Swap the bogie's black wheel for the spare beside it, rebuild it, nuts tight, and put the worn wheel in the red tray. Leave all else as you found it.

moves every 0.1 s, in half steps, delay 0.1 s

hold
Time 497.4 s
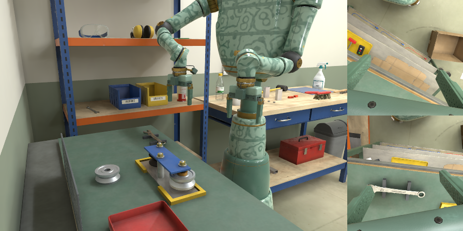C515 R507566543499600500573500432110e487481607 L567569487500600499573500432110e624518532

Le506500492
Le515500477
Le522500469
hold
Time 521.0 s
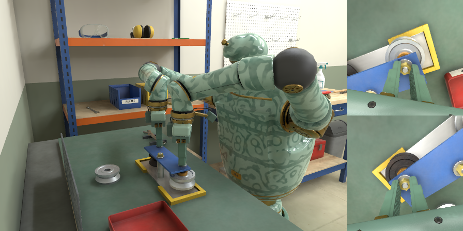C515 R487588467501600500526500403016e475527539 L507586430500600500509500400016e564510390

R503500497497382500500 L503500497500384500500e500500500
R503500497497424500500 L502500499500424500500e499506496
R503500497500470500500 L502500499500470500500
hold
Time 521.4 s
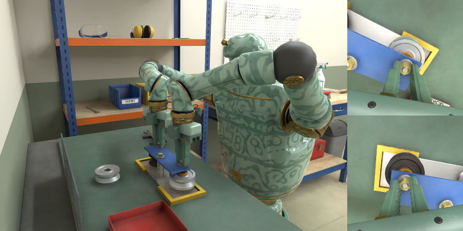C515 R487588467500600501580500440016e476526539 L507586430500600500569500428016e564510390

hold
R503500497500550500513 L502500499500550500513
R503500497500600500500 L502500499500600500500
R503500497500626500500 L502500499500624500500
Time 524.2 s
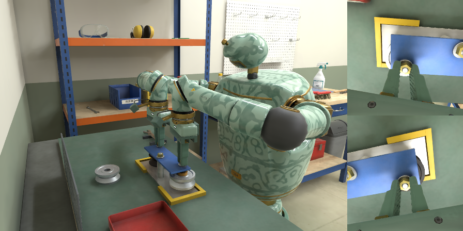C515 R487588467499600500435499576016e472537538 L507586429500600500449500586016e558539379

R502498499497374500500 L502498499500374500500
R502498499497374500500 L502498499499374498500
R502498499497376500500 L502498499499374498500
R502498499497376500500 L502498499499374498500
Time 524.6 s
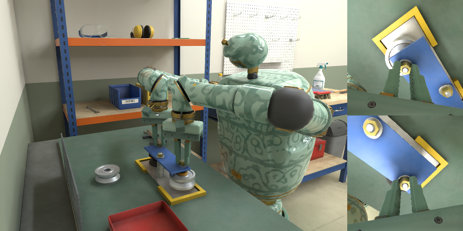C515 R487588467500600500400500496016e473533539 L507586430500600500401500513016e560529381

R502498499497374500500 L502498499497374500500
R502498499497374500500 L502498499497376500500
R502498499497374500500 L502498499498376501500
R503498497497374500500 L502498499500376500500
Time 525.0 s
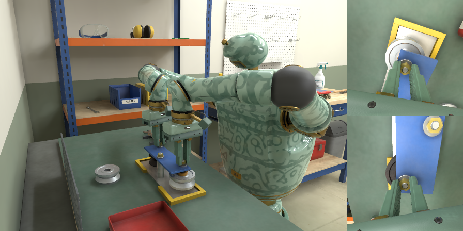C515 R487588467500600500441500419016e474529539 L507586430500600500428500431016e562519385

R503498497497376500500 L502498499500374500500
R503498497497376500500 L503498497498374501500
R503498497497374500500 L502498499498376501500e505470522
R503498497497374500500 L502498499500376500500e502488509
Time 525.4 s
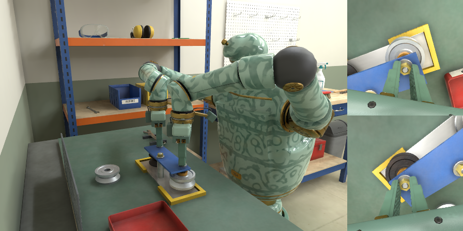C515 R487587467501600500526500403016e475527539 L507586430500600500509500400016e564510390

R503498497497390500513 L502498499500392500513e500500500
R503498497497474500500 L502498499500474500500
R503500500500566500500 L502498499500566500500
R501500502502616499500 L500500500500616500500
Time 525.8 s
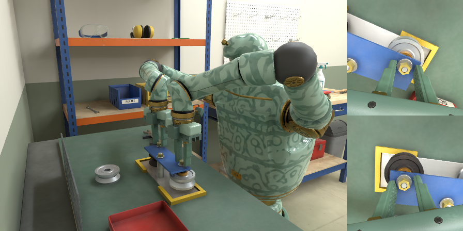C515 R487587466501600500565500424029e475526539 L507586429500600500551500414029e563513388

R500500500503626500500 L501500502500626500500
R500498500503626500500 L501500502499626498500
R501498502502624499500 L501500502500624500500
R500500503500624500500 L501500502500624500500
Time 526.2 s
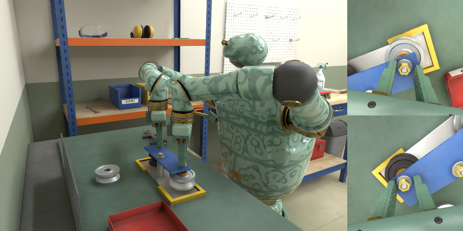C515 R487587467501600500482500402029e475529539 L507586429500600500465500406029e561524383

R500500500501626502500e494518502 L501500502500624500500
R500500500503626500500 L500500500500624500500
R500500500502626499500 L500500500500626500500
R501500502502626499500 L501500502500626500500
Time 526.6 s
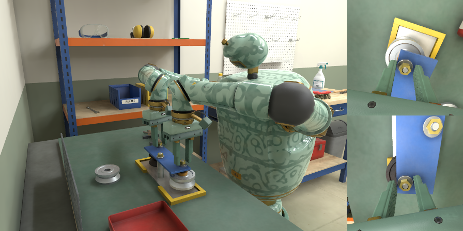C515 R487587467500600500412500453029e474532539 L507586429500600500405500469029e559534380

R501498502503624500500 L501498502500624500500
R501498502503624500500 L501498502500624500500
R500500500501626502500 L501500502500624500500
R501500502501626502500e495526497 L501500502500626500500e487552500
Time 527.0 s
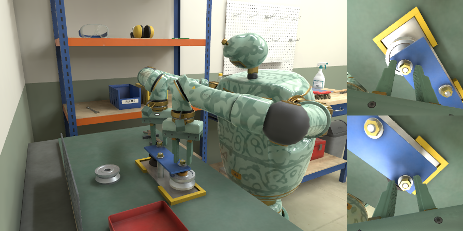C515 R487587467500600500408500539029e473535539 L507586429500600500416500555029e557543379

R501500502503624500500 L501500502500626500500
R500500500502624499500 L501500502500624500500
R500498500502626499500 L501500502500624500500
R501498502501626502500 L501500502500624500500e497516503
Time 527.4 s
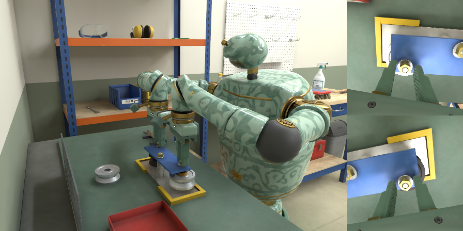C515 R487587467500600500473500596029e472540538 L507586429500600500491500600029e555553380

R501500502503616500500 L503500500500616500500e500498500
R501500502503576500500 L502498499500576500500
hold
hold
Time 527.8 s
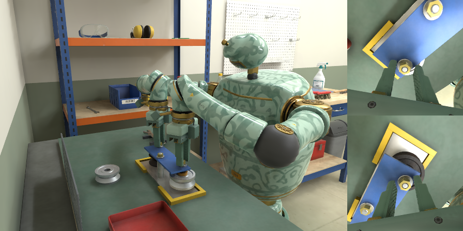C515 R487587467500600501540499592029e471543537 L507586429500600500555500584029e555553380

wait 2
L501500502500500500500
R503498500
L503498503
hold
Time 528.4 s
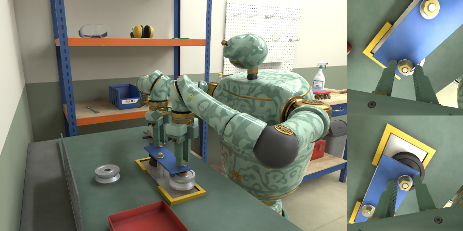C515 R487587467500600501539499592029e471543537 L507586429500600500555500584029e555553380

hold
hold
R501500502497450500471 L500500500500450500471
R501498502497402500500 L500500500500400500500
R501498502498378501500 L503498500498376501500
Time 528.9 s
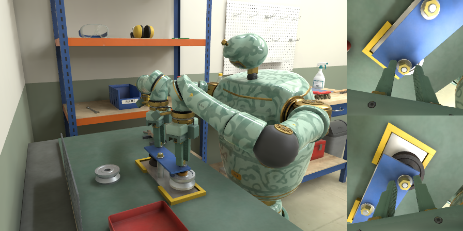C515 R487587467500600500518500598017e471541538 L507586429500600500535500594016e556549379

R502498499498376501500 L504498502498376501500
R502498499497374500500 L503498500500376500500
R502498499497374500500 L503498500500374500500
R502498499497374500500 L503498500500374500500
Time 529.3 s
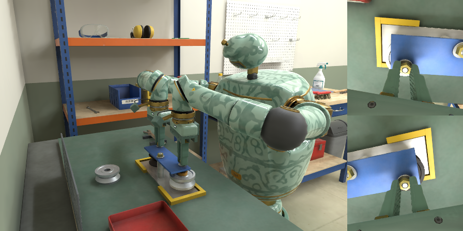C515 R487587467499600500435499576017e472536538 L507586429499600500449500586016e558539379

R502498499497374500500 L503498500500376500500
R502498499497374500500 L503498500500376500500
R503498497497374500500 L503498500500374500500
R503498497497376500500 L503498500500374500500
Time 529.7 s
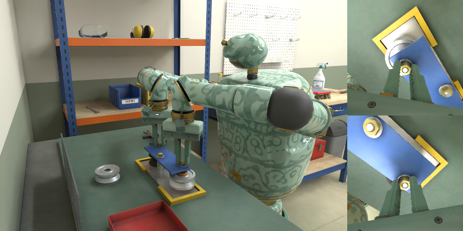C515 R487587467500600500400500496016e473532539 L507586430499600500401499513016e560529381

R504498499497376500500 L503498500500376500500
R504498499497374500500 L503498500500376500500
R504498499497374500500 L503498500500374500500
R506498498497374500500 L504498499500374500500
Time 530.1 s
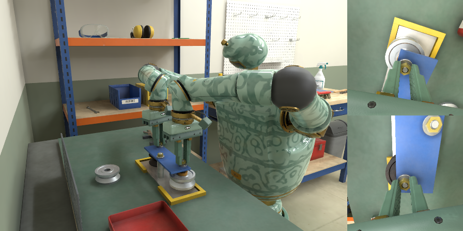C515 R487587467500600500441500419016e474529539 L507586430500600500428500431016e562519385

R506498498497374500500 L504498499500376500500
R506498498497374500500 L504498499500376500500
R504498499499374498500 L504498499500376500500e505466525
R504498499499374498500 L504498499500376500500e502486512
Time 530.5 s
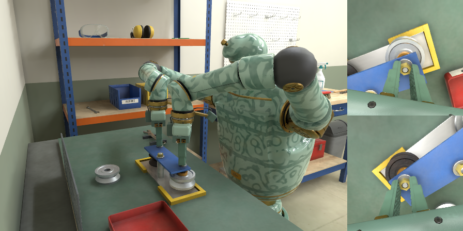C515 R487587467500600500526500403016e475527539 L507586430500600500509500400016e564510390

R506498501497392500513 L504498499500392500513e499502498
R506498501500474500500 L503498500499474498500
R504498499500566500500 L503498500500566500500
R502500499502616499500 L501500502500616500500
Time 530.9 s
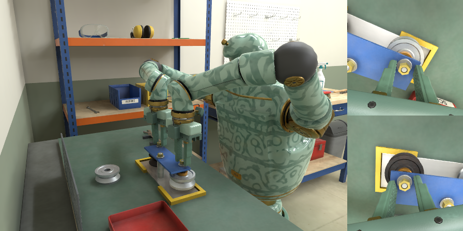C515 R488587467500600501565500424029e476526539 L507586430500600500551500414029e563513388

R500500500502626499500 L500500500500626500500
R500498500503626500500 L501498502500626500500
R501498502501624502500 L501498502500624500500
R501498502500624500500 L501500502500624500500
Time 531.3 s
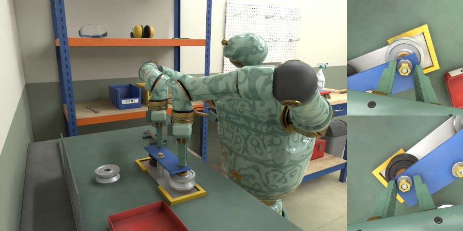C515 R488587467501600500482500402029e475528539 L507586430500600500464500407029e561523383

R500500500502626499500e493522501 L500500500499624498500
R500500500502626499500 L500500500500624500500
R500500500503626500500 L501500502500626500500
R501498502503624500500 L501500502500626500500
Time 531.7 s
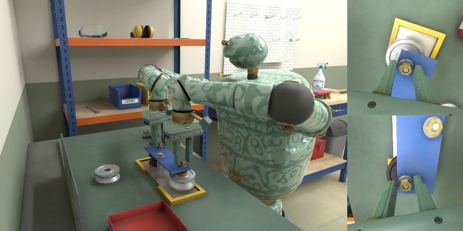C515 R487587467500600499412500453029e474532539 L507586429500600500405500469029e559534380

R501498502503624500500 L501498502500624500500
R500500503501626502500 L500500500500624500500
R500500500501626502500 L501500502500624500500
R501500502502626499500 L501500502500624500500e485550504
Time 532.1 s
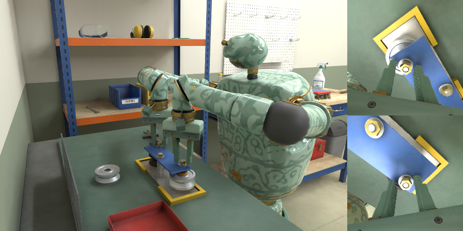C515 R487587467499600500408499540029e473535539 L507586429500600500417500555029e557543379

R501498502502624499500e495524497 L501500502500626500500
R501498502503624500500 L501500502500626500500
R500500500503626500500 L501500502500624500500e493528504
R500500500501626502500 L500498500500624500500e497510503
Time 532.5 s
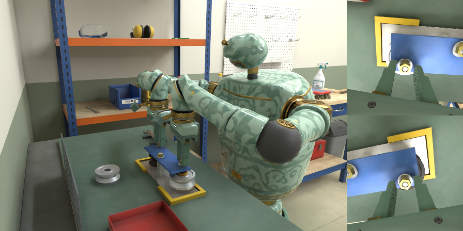C515 R487587467500600500473500596029e472539538 L507586430500600500491500600029e555552380

R501500502501608502471 L501498502500608500471e498502501
R501500502500526500500 L501500502500526500500
R501500502500436500500 L503500500500434500500
R501500502500384500500 L503500503500384500500
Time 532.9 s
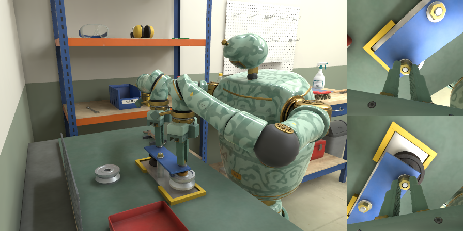C515 R487587467499600500518500598017e472540538 L507586429500600500534500594016e556550379

R502500499498374501500 L501500502500374500500
R502500499497374500500 L503500500500372500500
R502500499497374500500 L503500500500372500500
R502498499497374500500 L503500500500374500500
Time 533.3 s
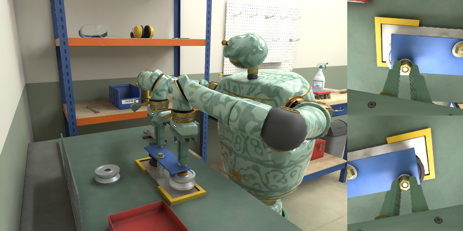C515 R487587467499600500435499576016e473535538 L507586430499600500449500586016e558539379

R502498499497374500500 L503500500500374500500
R503498497497374500500 L503500500500374500500
R503498497497376500500 L503500500500374500500
R503498497497376500500 L503500500500374500500
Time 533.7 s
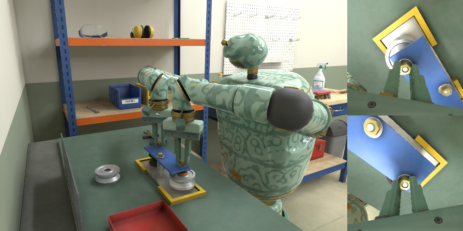C515 R487587467499600500400499496016e474532539 L507586430499600500401499514016e560529381

R503498497497374500500 L503500500500374500500
R504498499497374500500 L503500500500374500500
R506498498497374500500 L504500499500376500500
R506498498499374498500 L504500499500376500500
